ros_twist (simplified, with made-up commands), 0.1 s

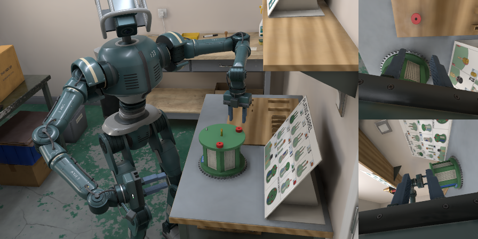R 565 -239 185, 27 96 -1, -1 -1 -100, 30. L 410 267 139, 0 0 -100, 91 42 0, 47. Base. Camera 1310 -680 905, -71 50 -50, 62 78 -8

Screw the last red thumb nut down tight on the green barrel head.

right_twist: {linear: {x: 0.000, y: 0.000, z: 0.000}, angular: {x: 0.00, y: 0.00, z: 0.00}}
right_gripper: {position: 0.030}
left_twist: {linear: {x: -0.059, y: 0.060, z: -0.103}, angular: {x: 0.00, y: 0.00, z: 0.71}}
left_gripper: {position: 0.047}
cmd_vel: {linear: {x: 0.000, y: 0.000}, angular: {z: 0.00}}
